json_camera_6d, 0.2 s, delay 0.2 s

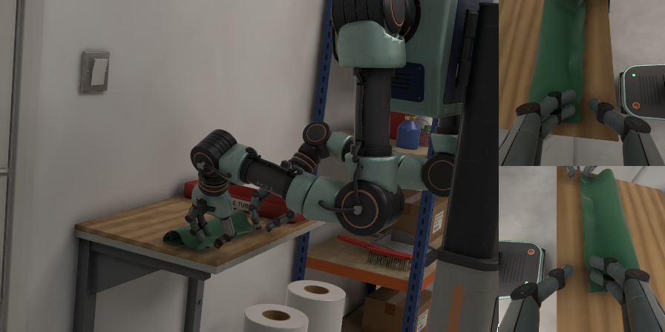R 33 124 1895, -56 79 -24, -80 -45 41, 22, tips 0 -20 145, 12 19 147, -12 19 147. L -79 147 1710, -6 73 68, 80 44 -40, 17, tips 0 18 145, 12 -17 146, -12 -17 146. Base. Camera 1355, 11 -98 -18
{"right": {"position": [0.033, 0.124, 1.895], "rotation": [-0.219, -0.419, -0.881, -0.796, -0.446, 0.409], "gripper": 0.022, "thumb": [0.000, -0.020, 0.145], "index": [0.012, 0.019, 0.147], "middle": [-0.012, 0.019, 0.147]}, "left": {"position": [-0.079, 0.147, 1.710], "rotation": [0.598, -0.518, 0.612, 0.799, 0.444, -0.405], "gripper": 0.017, "thumb": [0.000, 0.018, 0.145], "index": [0.012, -0.017, 0.146], "middle": [-0.012, -0.017, 0.146]}, "base": [0.000, 0.000, 0.000]}

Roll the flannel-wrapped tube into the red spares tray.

{"right": {"position": [0.057, 0.088, 1.905], "rotation": [-0.318, -0.360, -0.877, -0.825, -0.351, 0.443], "gripper": 0.052, "thumb": [0.000, -0.035, 0.145], "index": [0.012, 0.034, 0.147], "middle": [-0.012, 0.034, 0.147]}, "left": {"position": [-0.064, 0.147, 1.697], "rotation": [0.596, -0.512, 0.619, 0.801, 0.438, -0.409], "gripper": 0.025, "thumb": [0.000, 0.022, 0.145], "index": [0.012, -0.021, 0.146], "middle": [-0.012, -0.021, 0.146]}, "base": [0.000, 0.000, 0.000]}
